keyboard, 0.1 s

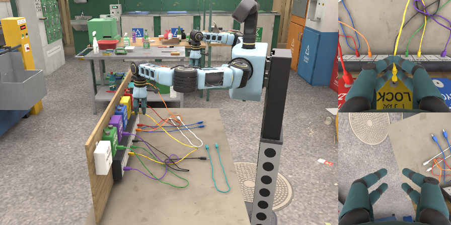R 160 541 1911, -2 100 1, -32 0 -95, 30, tips 18 -23 131, 19 24 131, -19 23 131, -19 -24 131. L -149 590 1361, -4 100 0, -5 0 -100, 0, tips 19 3 131, 19 -6 132, -19 -11 130, -19 11 130. Base. Camera 1657, -1 40 92, 100 1 0

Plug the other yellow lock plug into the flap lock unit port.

L> a2
